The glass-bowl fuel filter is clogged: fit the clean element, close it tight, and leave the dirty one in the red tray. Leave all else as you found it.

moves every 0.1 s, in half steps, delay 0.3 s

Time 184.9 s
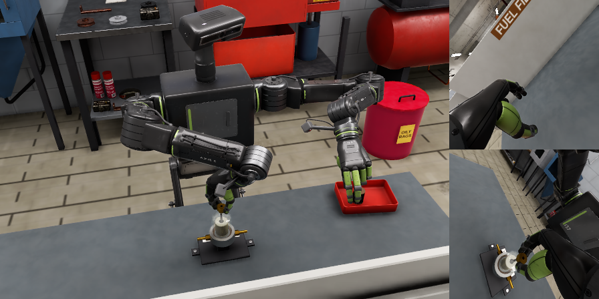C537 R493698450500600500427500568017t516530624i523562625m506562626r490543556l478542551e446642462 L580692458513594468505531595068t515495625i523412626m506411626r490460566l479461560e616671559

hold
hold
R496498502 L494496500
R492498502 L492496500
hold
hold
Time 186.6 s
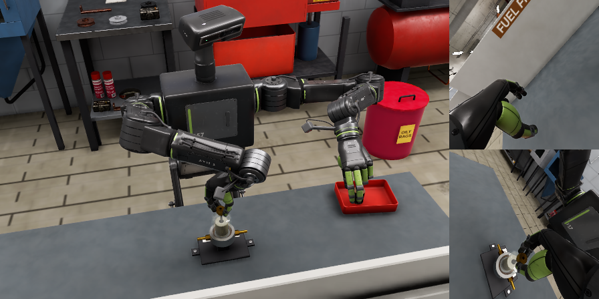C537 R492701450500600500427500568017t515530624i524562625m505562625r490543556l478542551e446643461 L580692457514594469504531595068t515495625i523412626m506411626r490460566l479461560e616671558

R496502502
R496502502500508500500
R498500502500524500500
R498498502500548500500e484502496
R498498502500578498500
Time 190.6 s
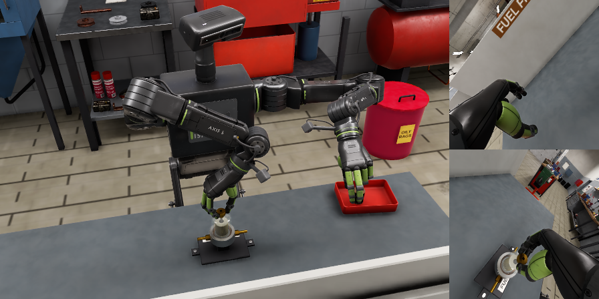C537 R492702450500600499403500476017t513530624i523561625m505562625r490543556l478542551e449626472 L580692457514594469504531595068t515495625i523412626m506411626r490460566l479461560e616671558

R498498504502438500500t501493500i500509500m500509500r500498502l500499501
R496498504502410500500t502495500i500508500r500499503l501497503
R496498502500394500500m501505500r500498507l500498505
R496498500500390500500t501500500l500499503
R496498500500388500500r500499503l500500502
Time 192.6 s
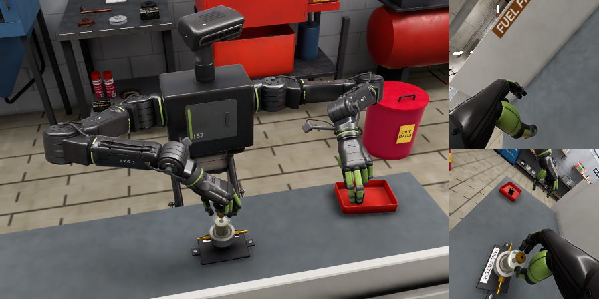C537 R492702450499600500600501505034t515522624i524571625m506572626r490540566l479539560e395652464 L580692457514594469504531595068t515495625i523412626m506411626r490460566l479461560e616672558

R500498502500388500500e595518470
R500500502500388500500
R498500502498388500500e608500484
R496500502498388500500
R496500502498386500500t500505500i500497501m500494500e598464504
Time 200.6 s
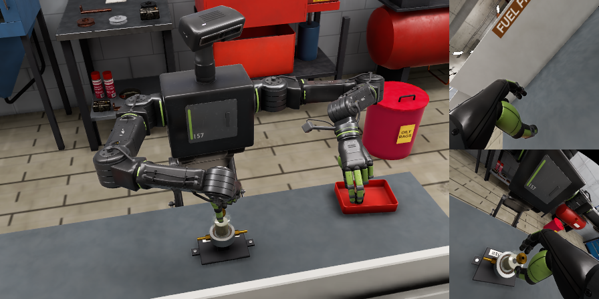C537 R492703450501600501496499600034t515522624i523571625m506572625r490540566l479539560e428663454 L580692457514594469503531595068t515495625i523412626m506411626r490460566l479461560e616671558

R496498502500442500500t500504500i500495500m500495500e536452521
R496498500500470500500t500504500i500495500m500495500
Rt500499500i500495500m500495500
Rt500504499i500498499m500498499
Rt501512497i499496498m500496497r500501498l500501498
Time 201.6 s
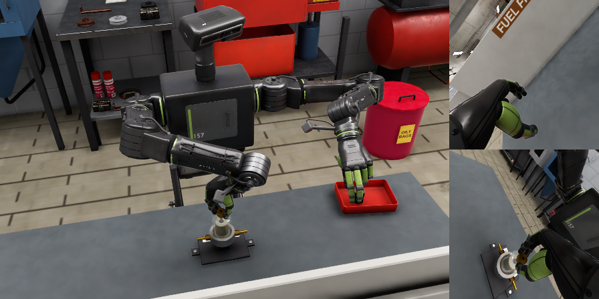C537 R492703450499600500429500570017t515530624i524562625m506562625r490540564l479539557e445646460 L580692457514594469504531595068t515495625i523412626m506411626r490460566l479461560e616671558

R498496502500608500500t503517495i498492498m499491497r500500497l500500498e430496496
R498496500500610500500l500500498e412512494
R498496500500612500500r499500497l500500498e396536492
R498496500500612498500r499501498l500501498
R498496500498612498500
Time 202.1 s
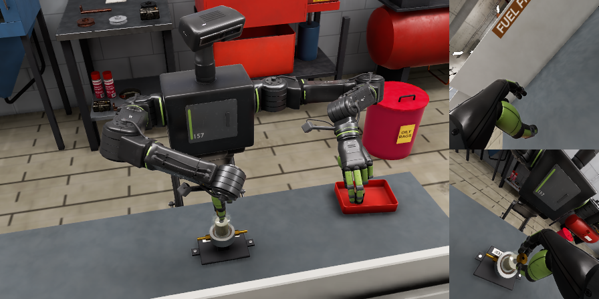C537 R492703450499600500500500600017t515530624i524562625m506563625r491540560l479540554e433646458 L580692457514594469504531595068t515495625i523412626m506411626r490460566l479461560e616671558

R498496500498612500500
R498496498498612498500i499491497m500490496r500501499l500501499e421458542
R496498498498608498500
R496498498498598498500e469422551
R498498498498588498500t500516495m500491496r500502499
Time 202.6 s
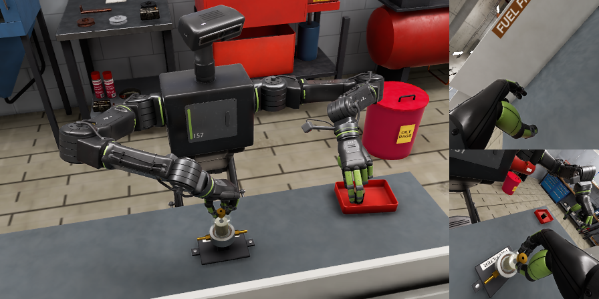C537 R492703451498600500586501551017t516530624i523562626m506563625r490541557l479541552e407649460 L580692458514594469504531595068t515495625i523412626m506411626r490460566l479461560e616671558

R498498498498576500500e527394559
R496498498498558500500
R496498498498546500500
R496500498498542500500
R496500498500540502500
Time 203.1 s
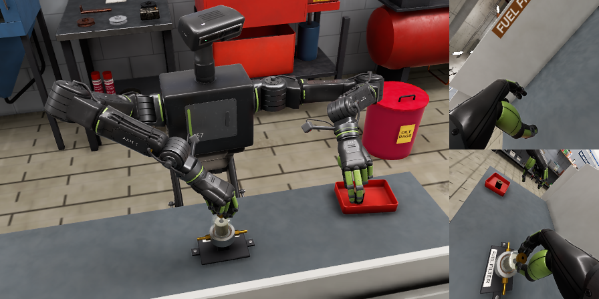C537 R492703451500600500597500478017t516530624i524562625m506562625r490543556l478541551e402627474 L580692458514594469504531595068t515495625i523412626m506411626r490460566l479461560e616671558

R496500498500542502500e567446546
R496500498498544502500e551466535
R494500498498548500500e543476525
R494500498500550500500e530490511
R496500498500550500500e518500496
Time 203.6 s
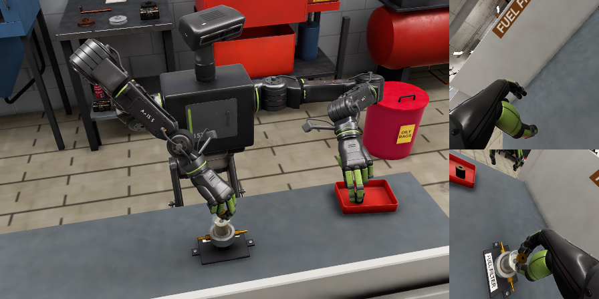C537 R492703451500600500578500438017t516530624i524562625m506562625r490543556l478541551e418608488 L580692458514594469503531595068t515495625i523412626m506411626r490460566l479461560e616671558

R496500498498564500500e518512482
R496500498498588502500e533522465
R498500498500606502500e547534449
R498500498500612500500e555548439
R496500500500612500500e556562433
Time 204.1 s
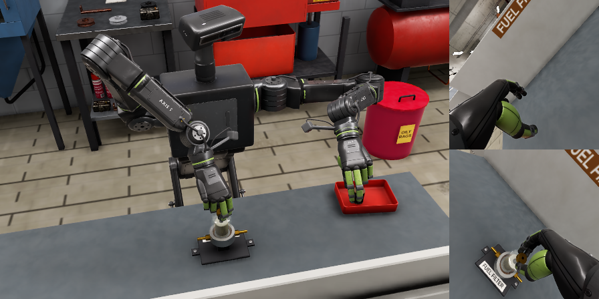C537 R492703451501600500544500410017t516530624i524562625m506562625r490543556l478541551e424606490 L580692458514594469504531595068t515495625i523412626m506411626r490460566l479461560e616671558

R496498500502610500500e559566437
R496500502502612502500
R496500502502612502500t502519494i499494498m500493497
R498498504502600502500
R498498504502580502500e531542477
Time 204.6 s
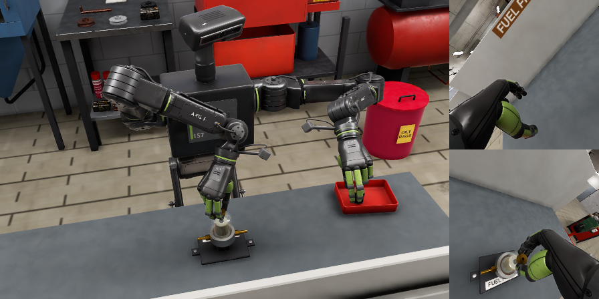C537 R492703450501600500440500420017t514529624i524560625m506561625r490543556l478541551e438619475 L580692457514594469504531595068t515495625i523412626m506411626r490460566l479461560e616671558

R498498504502556500500t502509498i499497499m500496499
R496498502500532500500t500499500i500499500m500499500
R496498504500504500500t500497500i500501500m500501500
R498498504500474500500t501496500i500504500m500503499
R498500504500442500500t501493500i500509500m500508499r500499502l500499501
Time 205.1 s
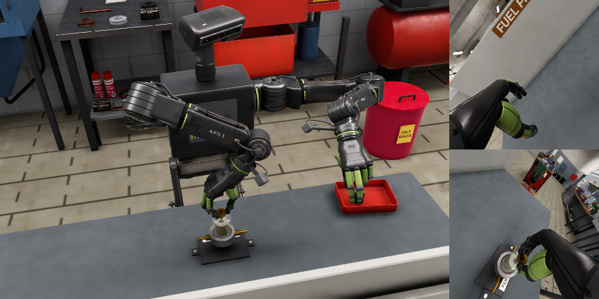C537 R492703450500600500402500482018t513529624i524561625m506563625r490543556l478541551e449628471 L580692457514594469504531595068t515495625i523412626m506411626r490460566l479461560e616671558

R496500502500412500500t501495500i499510500m500509500r500497503l501497503
R496498500500394500500t501497500i500506500m500506500r500498506l500498505
R496496500500388500500t501500500m500502500r500499504
R496496502500388500500r500500503l500500502e414492498
R498496502500390500500r500500502l500501503
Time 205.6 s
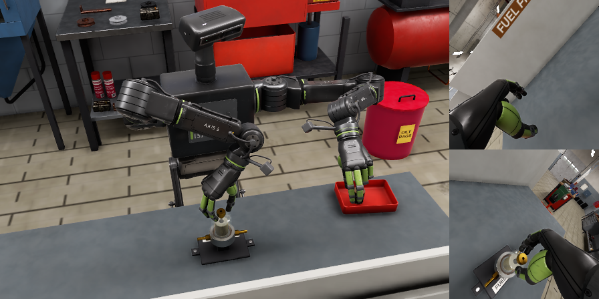C537 R492703450500600500421500438034t514522624i524570625m506571625r490541558l479539553e445626471 L580692457514594469504531595068t515495625i523412626m506411626r490460566l479461560e616671558

R498498500500390500500t501500500r500500502e394518494
R498500500500388500500r500500502
R496498500500394500500r500500502l501500501e394542498
R496498500500402500500r500500502e412536506
R496498500500410500500r500500502e430532508
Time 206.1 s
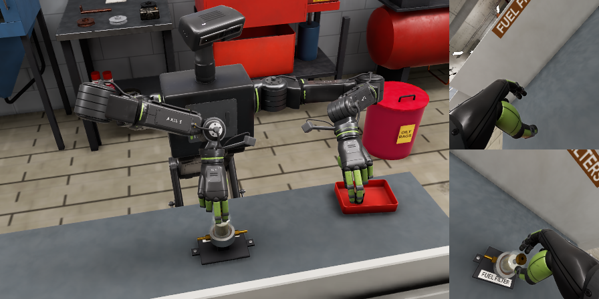C537 R492703450499600500514500401035t515522624i524571625m506572625r490540563l478540558e420626469 L580692457514594469504531595068t515495625i523412626m506411626r490460566l479461560e616671558

R498498500502418498500l500499501
R498496500502424498500
R498498500500424498500
R498498500500422500500e481582472
R498498502500420500500e493602464
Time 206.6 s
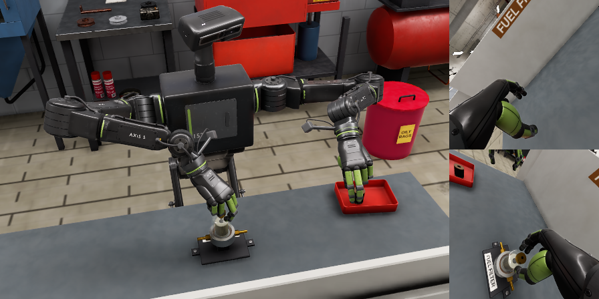C537 R492703451500600500584501446035t515522624i524571625m506572625r490540566l479539559e399636470 L580692457514594469504531595068t515495625i523412626m506411626r490460566l479461560e616671558

R496500502500418500500e513592466
R496500500498408500500
R498498502498400498500
R500496504500394498500e575528468
R498498502500390500500
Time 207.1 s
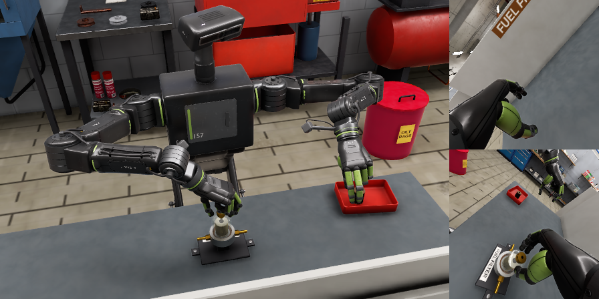C537 R492703450499600500599501517035t515522624i524571625m506572625r490540566l478539560e396657462 L580692457514594469504531595068t515495625i523412626m506411626r490460566l479461560e616671558

R498500502498388500500e599508476
R498500502498386500500
R498500502498388500500e602490492
R498500502498388502500t500504500i500496500m500496500e598464502
R498500502496388502500e586434514
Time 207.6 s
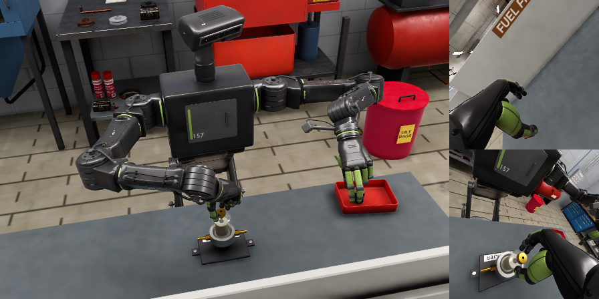C537 R492703450500600500539500592035t515522624i524571625m506572625r490540566l478539560e416665455 L580692457514594469504531595068t515495625i523412626m506411626r490460566l479461560e616671558

R496498502496392500500t500504500i500496500m500496500e575412524
R496498502498412502500t500504500i500496500m500496500e559424527
R496498502500438502500i500496500m500496500e539448523
R496500500500468500500t500504500i500496500m500496500
Rt500499500i500496500m500496500
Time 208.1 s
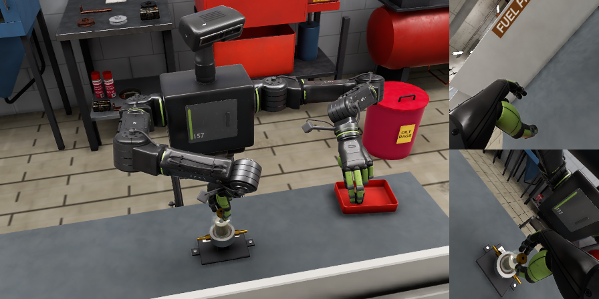C537 R492703450500600500443500582026t515526624i524567625m506568625r490540566l478539560e440653457 L580692457514594469503531595068t515495625i523412626m506411626r490460566l479461560e616671558

R496498500500498500500i500496500m500496500
Ri500495500m500501500
Ri500495500
Rt500505499i499499499m500498499
Rt501511497i498496498m500494498r500500498l501501498
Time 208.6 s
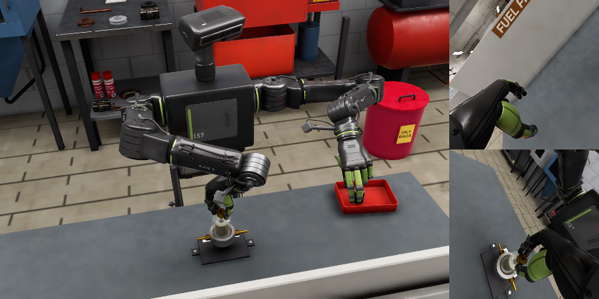C537 R492703450500600501427499568021t515526624i524561625m506563625r490540566l478539560e445647459 L580692457514594469504531595068t515495625i523412626m506411626r490460566l479461560e616671558

Rt501511498r500500497
R500500500t501509498m500496499l501501497
Rt501510498i499494498m500495499r500500497
Rt501511497i499493498m499494498r500500497l500500498
Rt501513496i499492497m499492497r500500497l500500498
Rt501515496i499491497r500500497l500500498
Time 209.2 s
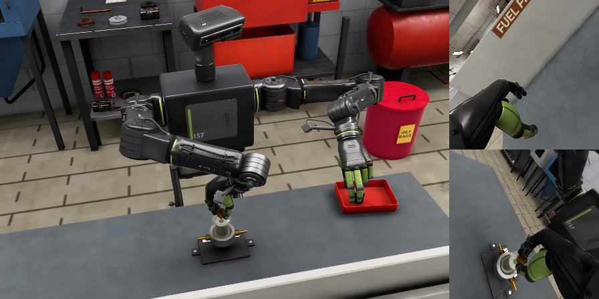C537 R492703450499600501427499568018t515529624i523561625m506563625r490540564l479540557e445647459 L580692457514594469504531595068t515495625i523412626m506411626r490460566l479461560e616671558

R498498502498510500500t501516496i498490497m500491497r500500497l500501498
R498498502498528500500l500501498
R498498502500554498500t501513496i498492497m500492497r500501497l500501498e480498496
R498498500500584498500t501515496i499491497l500501498
R498498500500604500500t502516495m500491496e440500493
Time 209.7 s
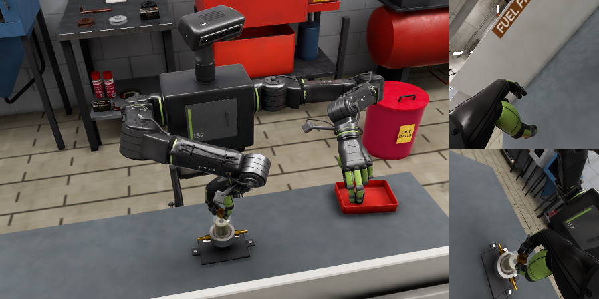C537 R492703450499600500429500570017t515529624i524561625m506562625r490540559l479540554e445647459 L580692457514594469504531595068t515495625i523412626m506411626r490460566l479461560e616671558

R498498500500610500500r499501499
R500498500500612500500t502515495l500500499e402524492
R498498498500612498500e390540495
R498498498500612498500m499490496r500502499
R498496498498612498500
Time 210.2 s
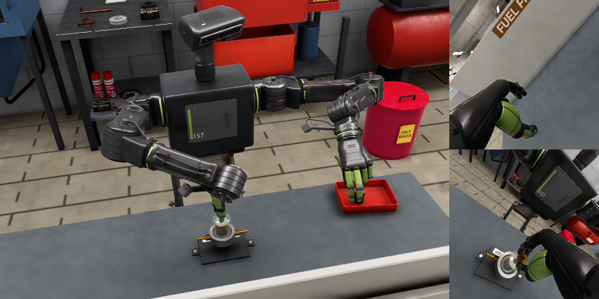C537 R492703450499600500497500600017t515530624i525561625m507563625r490541557l478542551e432647458 L580692457514594469504531595068t515495625i523412626m506411626r490460566l479461560e616671558

R498496498498612500500e411468536
R498498496498612500500e427446546
R498498496498606498500
R496498496498594498500e477416553
R496498496498584500500
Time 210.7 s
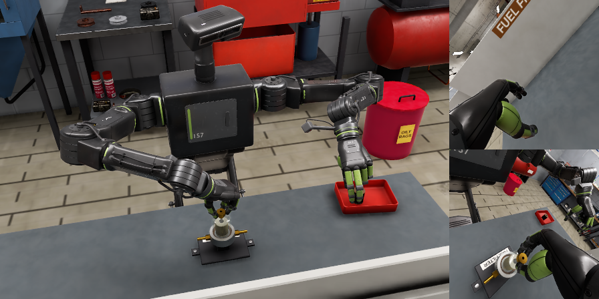C537 R492703451499600500585501553017t515530624i525561625m506562625r490543556l478542551e405648461 L580692458514594469504531595068t515495625i523412626m506411626r490460566l479461560e616671558

R496498496498568500500
R496498498498552500500e545410553
R496500498498544500500
R496500496498540500500
R494500496498540502500e575432556
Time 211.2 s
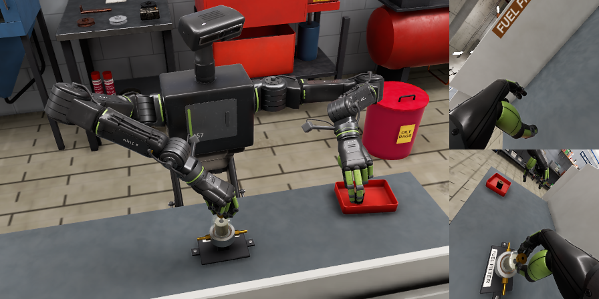C537 R493703451500600501597500474017t516529624i525561625m506561625r490543555l478542551e402626474 L580692458514594469503531595068t515495625i523412626m506411626r490460566l479461560e616671558

R494500496498542502500e563452545
R494500498498546502500e549468535
R494500496498548500500t499517495m500493497e539480523
R494500496498550500500e526494505
R494500498498552502500e516504492
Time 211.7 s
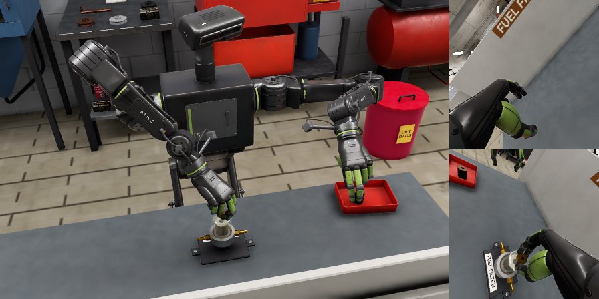C537 R493703451500600501579500439017t516529624i525560625m506561624r490543555l478542551e419608488 L580692458514594469503531595068t515495625i523412626m506411626r490460566l479461560e616671558

R496500498500570502500e521514476
R496500498500594502500e535526459
R496500498498608500500e549538447
R496500498498610500500e557552439
R496498500500610502500e558566431
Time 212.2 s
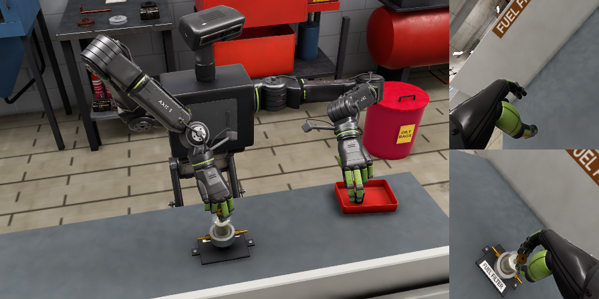C537 R493703451500600500547500412017t515529624i525560625m506561624r490543555l478542551e425607489 L580692458514594469504531595068t515495625i523412626m506411626r490460566l479461560e616671558

R496500500502612502500e563564445
R496500502502612500500
R496498504500608502500t504518495i498494498
R498498504500594502500
R498498504500574500500t504515496i498495498e530536479
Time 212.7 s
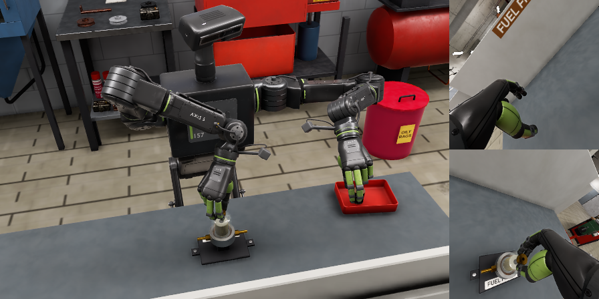C537 R493703450500600500442500418017t513528624i524559625m506561625r490543555l478542551e439620474 L580692457514594469504531595068t515495625i523412626m506411626r490460566l479461560e616671558

R498498502500548500500t501506499i500497499m500496499
R498500502500524500500t499498500i500499500m500500499
R498500502500492500500t499496500i500501500m500502500
R498498502500464498500t499495500i500504500m500504500
R498498502500432498500t500493500i500511499m500508500r500498504l500499503
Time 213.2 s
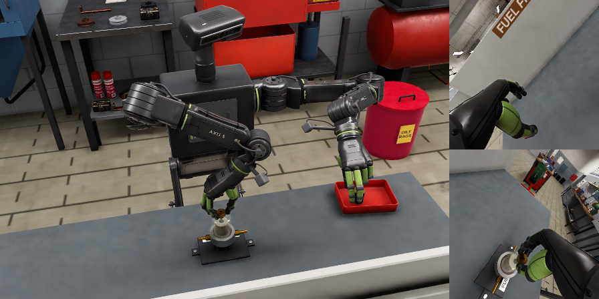C537 R492703450500600500402500481017t514529624i524560625m506562625r490543555l478542551e450628470 L580692457514594469504531595068t515495625i523412626m506411626r490460566l479461560e616671558

R496498500500404500500t501496500i500511499m500509500
R496498500500390500500t502498500i499507500m500505500r500498507l501498506
R496498500500388500500r500500504l501499503e424488500
R496498502500390500500m500499500r500500504
R498496502500390500500i500499500r500500502l500500502
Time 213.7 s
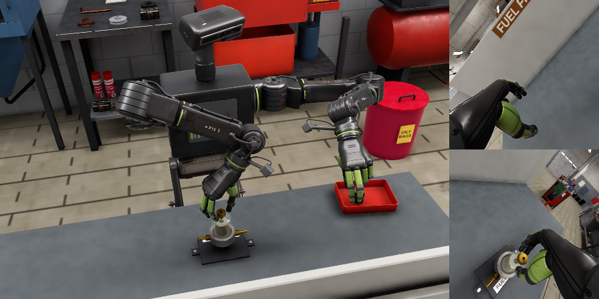C537 R492703450500600500419500441033t513522624i524570625m506570625r490542558l478541553e444626470 L580692457514594469504531595068t515495625i523412626m506411626r490460566l479461560e616671558

R498496500500388498500r500500502e392522494
R498498500500390498500r500500502
R496498500500396500500l500500502
R496500500500404500500r500499501e418534508
R498498500500412498500r500499501
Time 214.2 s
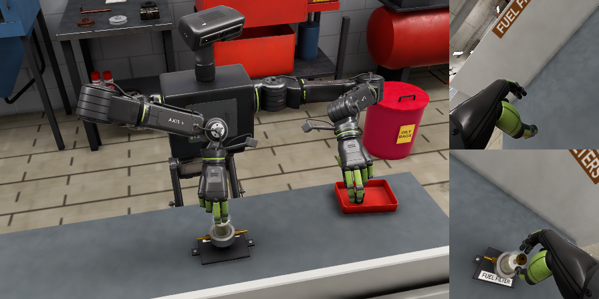C537 R493703450500600500510500401035t514522624i524572625m506572625r490541564l478539557e419627469 L580692457514594469504531595068t515495625i523412626m506411626r490460566l479461560e616671558

R498496500500420498500l501500501
R498498500500424500500
R498498500500424500500e476566481
R498498500500422498500e485590470
R496498500500420498500e499602466
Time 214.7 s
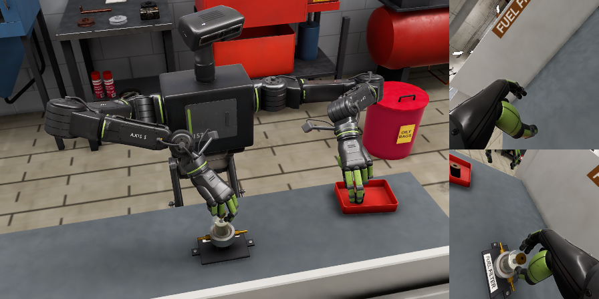C537 R492703450500600500583500444035t514522624i524571625m506571625r490540566l478539559e398637469 L580692457514594469504531595068t515495625i523412626m506411626r490460566l479461560e616671558

R496498502500416500500
R496500502500406500500
R498498502498398500500
R500500502498392500500e583524468
R500498502500388500500
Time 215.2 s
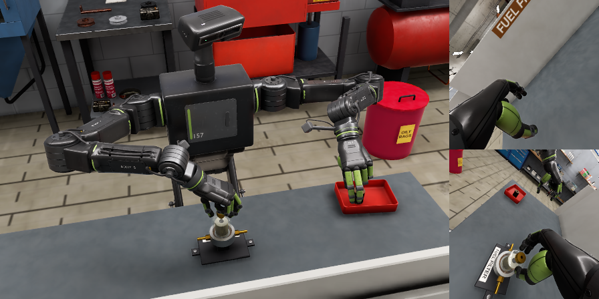C537 R492703450500600500599500513035t514522624i524571625m506571625r490540566l479539560e397658462 L580692457514594469504531595068t515495625i523412626m506411626r490460566l479461560e616671558

R498498504500386500500
R498500504498388500500e604500486
R498500502498388500500e600480496
R498500502498388500500t501504500i500496500m500496500e594450506
R496500502498388500500e584428516
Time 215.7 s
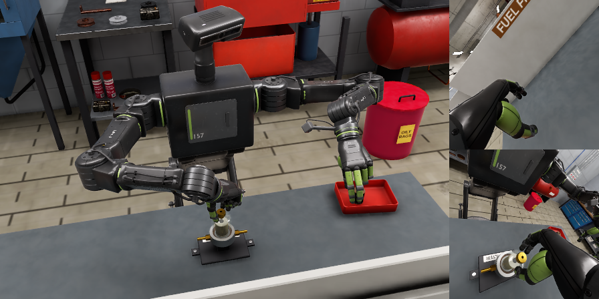C537 R492703450500600500552500586035t514522624i524571625m506571625r490540566l479539560e419666454 L580692457514594469503531595068t515495625i523412626m506411626r490460566l479461560e616671558

R496498500496396502500t501504500i500496500m500496500e573416526
R496498500498420502500t500504500i500496500m500496500e553430527
R496498502500448500500i500496500m500496500e532456519
R496498500500474500500t500503500i500496500m500496500
Rt500503500i500496500m500496500
